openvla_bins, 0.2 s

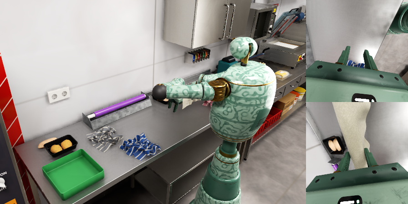R 313 -50 2095, -36 58 74, 57 76 -32, 43. L 136 46 1807, -14 80 59, 66 52 -55, 41. Base. Camera 1105, 3 -88 -48

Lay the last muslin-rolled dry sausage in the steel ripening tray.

128 128 128 128 128 128 92 128 128 128 128 128 128 96 129 123 128
